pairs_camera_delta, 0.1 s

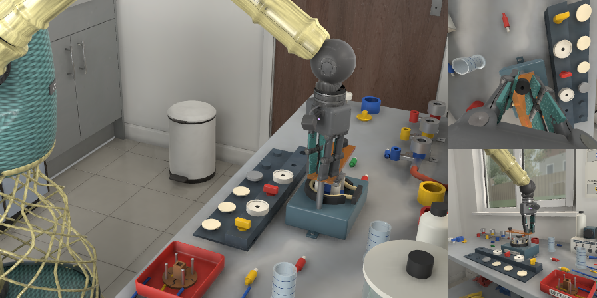R 208 37 1257, -1 90 45, -55 -38 75, 24. Camera 747, 1 -90 -45

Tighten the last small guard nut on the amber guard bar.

position x=+0 y=-1 z=+0 rotation rx=+0.0 ry=+2.8 rz=+0.8 grip=-6
